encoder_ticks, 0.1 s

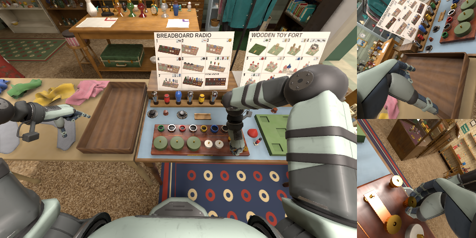R joints 117 13 23 93 54 -56 140, 394 -248 813, 0 0 -100, -98 -18 0, 20, tips 11 22 104, 20 56 105, 4 54 105, -9 36 47. L joints 150 11 -59 116 -62 -18 -54, 402 386 975, 0 0 -100, -86 50 0, 61, tips 12 11 103, 13 -89 104, 5 -36 62, -9 -34 55. Torso joints 670. Base. Camera 126 2 1397, 59 1 -80, 2 -100 0
3382,2192,2315,3105,2664,1407,3642,20,11,22,104,20,56,105,4,54,105,-9,36,47,3757,2173,1382,3372,1342,1839,1429,61,12,11,103,13,-89,104,5,-36,62,-9,-34,55,670,0,0,2048

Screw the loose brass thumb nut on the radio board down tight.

3401,2130,2291,3147,2651,1457,3545,20,11,23,104,20,55,105,4,55,105,-9,36,47,3757,2174,1382,3371,1341,1838,1429,61,12,11,103,13,-90,104,5,-36,62,-9,-34,55,670,0,0,2048
